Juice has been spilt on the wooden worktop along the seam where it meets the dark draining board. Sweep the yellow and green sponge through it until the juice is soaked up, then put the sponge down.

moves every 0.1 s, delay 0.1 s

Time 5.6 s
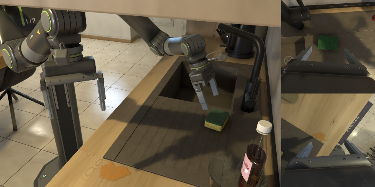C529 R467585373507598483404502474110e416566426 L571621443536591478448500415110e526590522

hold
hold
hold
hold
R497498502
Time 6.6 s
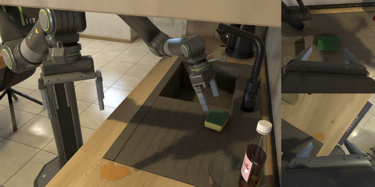C529 R467585373507598483403502474110e415566426 L571621443536591479448501414110e526590522

L501503499
L503509497
L506519495499501500500
L509526494499502500500
L508526495
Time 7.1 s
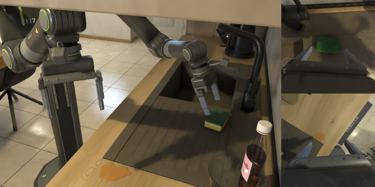C529 R467585373507598483403502474110e415566426 L573626442536591478448500415110e525591520

L506521496500500500469
L504515497
L502509498
L500503500
L499500501
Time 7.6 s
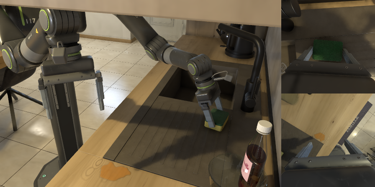C529 R467585372507598483403502474110e415566426 L577638439535591477447500415085e522593516

hold
hold
hold
hold
R498499501 L496492499
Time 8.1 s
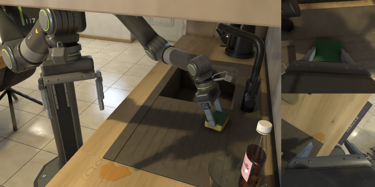C529 R467585373507598483403502474110e415566426 L577638439536591477447500415080e522593516

L492484496500501500500
L484478489500507500500
L474476482500513500500
L466479476500516500500
L462485474500517500500
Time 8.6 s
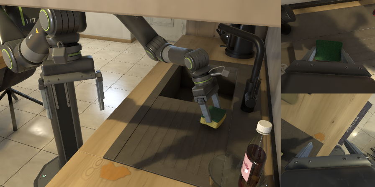C529 R467585373507598483403502474110e415566426 L571630434533591474438500421080e522593514

L461489473500518500500
L460491472500518500500
L460493472499517500500
L460495472499517500500
L459497473500518500500
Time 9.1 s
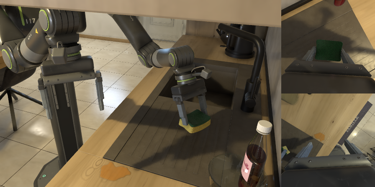C529 R467585372507598483403502474110e415566426 L550624418523591464416500446080e514597504

L459498473500518500500
L460499473500517500500
L460499473500517500500
L459500473500518500500
L459501473500518500500
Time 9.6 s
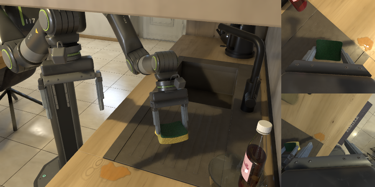C529 R467585372507598483403502474110e415566426 L528624402509591459403500478080e501599491

L460502474500517500500
L460502474499517500500
L459503474499518500500
L459505474500517500500
L461505475500516500500
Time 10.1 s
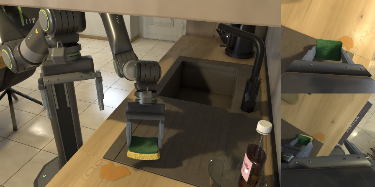C529 R467585372507598483403502474110e416566426 L506625386495590458401500512080e489596478

L465505478500515500500
L474504484500512500500
L483502490499508500500
L492500497
hold
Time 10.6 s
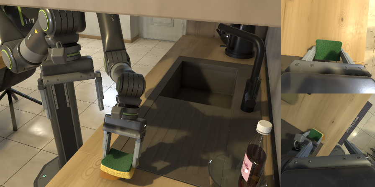C529 R467585372507598483403502474110e416566426 L490629375484591461407500537080e482591468

L499499501500500500500
L499499501
L499499501
L498504501
L498510502
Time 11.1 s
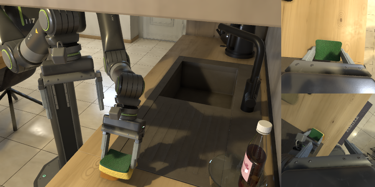C529 R467585372507598483403502474110e416566426 L489629375484590460407500537080e482591468

L497516502
L497519501
L498517502
L498511502
L495505503
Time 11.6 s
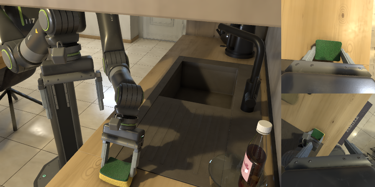C529 R467585372507598483403502474110e415566426 L489637375484590460407500537080e481592469

L492502505
L485500507
L479500509
L475500511
L473500512
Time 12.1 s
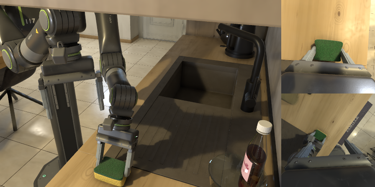C529 R467585372507598483403502474110e416566426 L483639377484590460407500537080e476595471

L475500513
L479500513
L485500513
L492500513
L500500509
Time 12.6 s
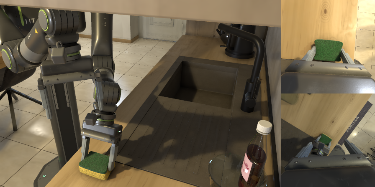C529 R467585372507598483403502474110e415566426 L472638383484590460407500537080e465599477

L507500505
L515501500
L520500495
L524500492
L525500491
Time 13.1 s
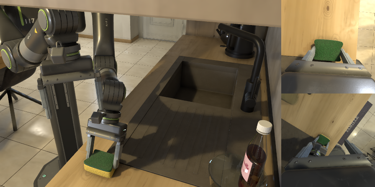C529 R466585373507598483403502474110e415566426 L477638384484590460407500537080e470599477

L524499491
L521500492
L515500495
L509498497
L504494500
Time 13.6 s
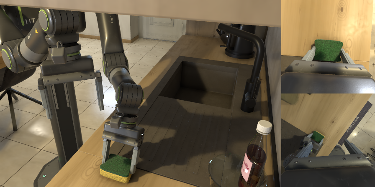C529 R467585372507598483403502474110e415566426 L489639379484590460407500537080e480595473

L503489504
L507483511
L514480520
L520483528
L524489533
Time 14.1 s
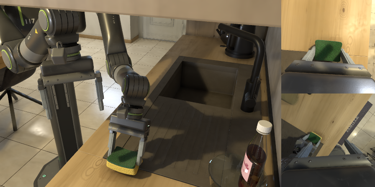C529 R467585372507598483403502474110e416566426 L494632384484590460407500537080e484596476

L524496532
L521501528
L515503520
L508503513
L502501506
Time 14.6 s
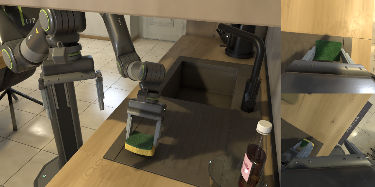C529 R467585373507598483403502474110e415566426 L506631399484590460407500537080e493601488

hold
hold
L499507501
L499514501500500500530
L499514501
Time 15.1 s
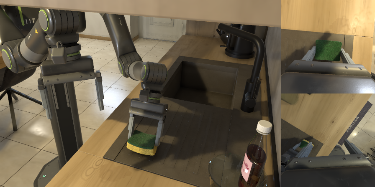C529 R467585372507598483403502474110e415566426 L507632401484590460407500537080e494602490

L499510500
L498505500
L498501501
hold
L499499501
